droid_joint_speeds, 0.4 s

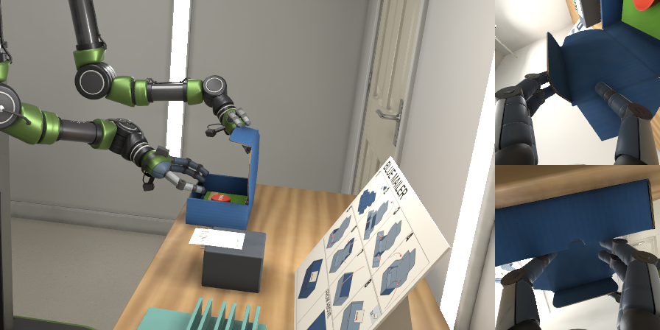R joints -50 -5 84 -71 -80 1, 507 3 75, 93 16 -34, -12 98 14, 64, tips 0 -41 146, 12 40 147, -12 39 147. L joints 7 4 91 41 -64 -93, 611 90 185, 43 -90 -8, 38 27 -89, 61, tips 0 36 145, 12 -44 147, -12 -40 147. Torso joints 697. Base. Camera 722 -1307 503, -7 96 -27, 99 10 9

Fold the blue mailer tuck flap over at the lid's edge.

[0.00, 0.00, 0.00, 0.00, 0.00, 0.00, 0.50, 0.000, 0.003, 0.000, 0.000, 0.000, 0.000, 0.000, 0.000, 0.000, 0.02, 0.11, -0.23, 0.09, -0.48, 0.57, 0.57, 0.000, 0.007, 0.000, 0.000, 0.008, -0.001, 0.000, 0.000, 0.000, 0.000, 0.000, 0.000, 0.000]
